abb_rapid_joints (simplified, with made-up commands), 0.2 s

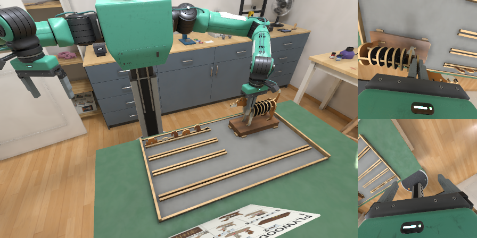R joints 99 74 -82 127 -78 101 -103, 427 -348 391, -1 0 -100, -39 -92 0, 110. L joints 53 75 -66 113 77 -82 37, 479 431 171, -1 0 -100, 1 -100 0, 5. Torso joints 760. Base. Camera 1040 -106 687, -74 23 -64, 32 95 -3
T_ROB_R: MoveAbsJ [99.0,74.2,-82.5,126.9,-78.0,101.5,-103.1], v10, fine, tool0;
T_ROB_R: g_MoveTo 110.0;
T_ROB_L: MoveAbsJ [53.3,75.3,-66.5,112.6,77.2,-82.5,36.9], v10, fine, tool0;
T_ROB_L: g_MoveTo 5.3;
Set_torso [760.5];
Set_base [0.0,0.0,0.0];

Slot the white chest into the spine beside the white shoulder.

T_ROB_L: MoveAbsJ [53.1,75.3,-66.6,112.5,77.1,-82.2,36.8], v10, fine, tool0;
T_ROB_L: g_MoveTo 0.0;
